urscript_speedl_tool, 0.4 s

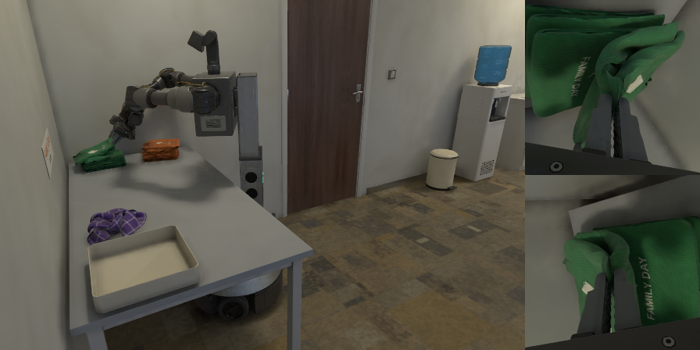R -921 519 2055, -62 77 -17, 66 62 41, 6. L -856 520 1937, -73 67 10, -62 -60 -52, 5. Base. Camera 1454, -1 36 93, 100 2 0

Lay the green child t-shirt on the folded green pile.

speedl(in_tool([-0.005, 0.087, 0.006, -0.06, 0.00, -0.01]), a=5) # right
rq_move(244) # right
speedl(in_tool([0.016, -0.084, 0.003, 0.06, 0.00, -0.01]), a=5) # left
rq_move(245) # left
set_base([0.000, 0.000, 0.000])
